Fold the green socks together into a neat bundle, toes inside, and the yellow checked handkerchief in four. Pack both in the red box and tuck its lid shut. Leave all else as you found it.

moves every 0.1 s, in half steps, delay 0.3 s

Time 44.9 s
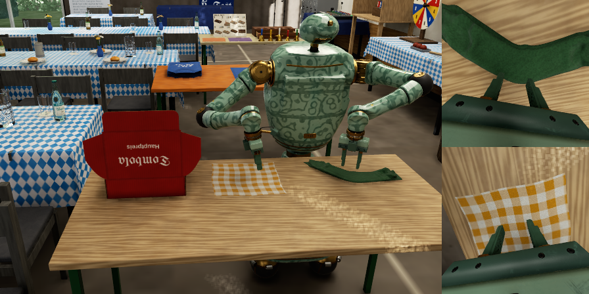C523 R538685628518598502508500400048e484651681 L633686629500600500590501456047e699603647

hold
R501498502
hold
R501498502
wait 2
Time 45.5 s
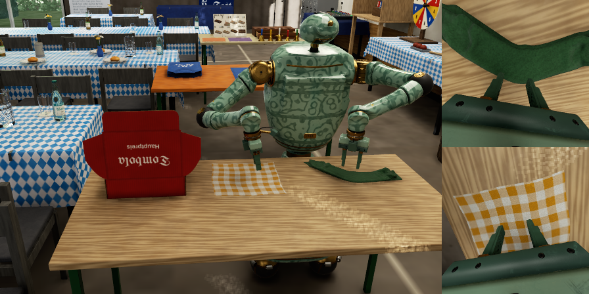C523 R538685629517598502509500400048e484651681 L633686629500600500590501456047e699603647

hold
L501524504500500500517
L502546509
L502554509
L500546506
L499536504
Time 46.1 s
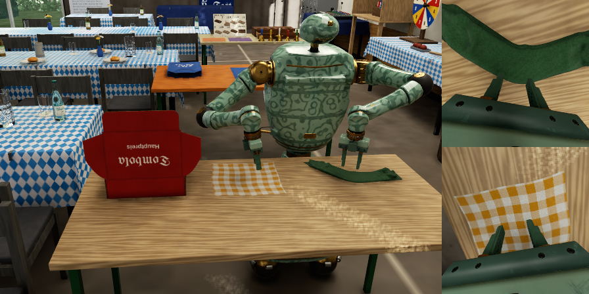C523 R538685629517598502509500400048e484651681 L634689629500600501590501456063e698606647

L499528502
L500516500
hold
hold
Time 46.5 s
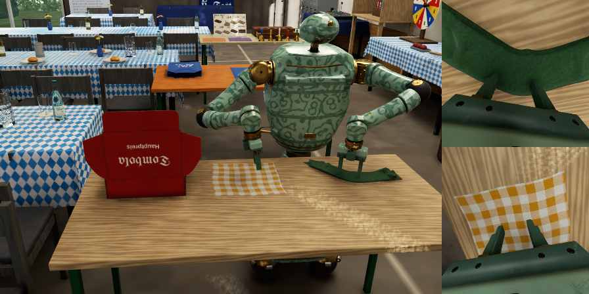C523 R538685629517598502509500400048e485651681 L634698630500600501590501456064e697612647

hold
hold
L500510500500500500490
L500510500500500500490
L501510502502500501490
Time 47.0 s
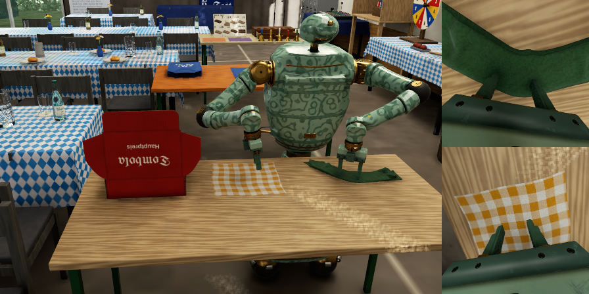C523 R538685629517598502509500400048e485651681 L634698630500600500590500456064e697612647

L502510501501500502490
L502510501500500500490
L499510502500500500490
L499510502502500501490
